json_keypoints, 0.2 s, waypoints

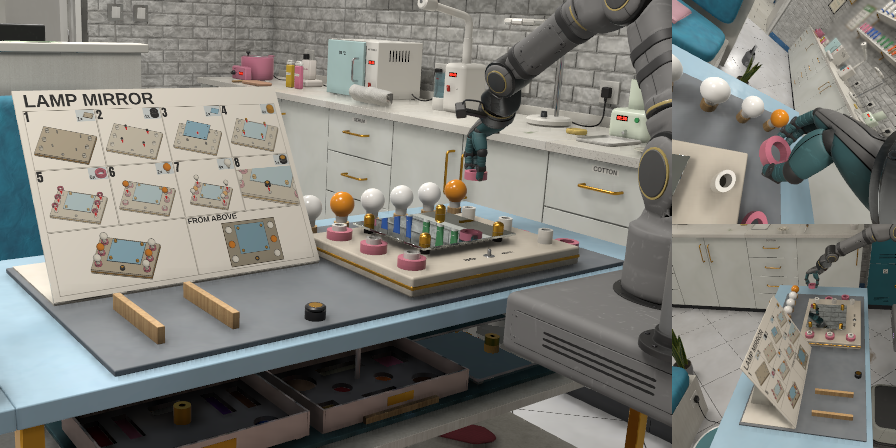R 580 -136 960, 0 0 -100, 88 -47 0, 34, tips 13 14 104, 20 60 105, 5 60 105. Base. Camera -549 951 1234, 80 -55 -24, -56 -83 4
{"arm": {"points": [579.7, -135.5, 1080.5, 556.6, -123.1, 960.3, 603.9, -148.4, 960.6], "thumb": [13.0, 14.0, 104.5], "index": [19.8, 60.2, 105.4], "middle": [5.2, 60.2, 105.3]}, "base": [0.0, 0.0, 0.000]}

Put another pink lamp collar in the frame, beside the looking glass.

{"arm": {"points": [550.0, -96.7, 1042.6, 530.8, -91.9, 922.7, 568.4, -101.4, 922.5], "thumb": [14.0, 33.8, 100.4], "index": [18.8, 50.4, 102.5], "middle": [5.2, 51.2, 102.2]}, "base": [0.5, -0.4, 0.000]}
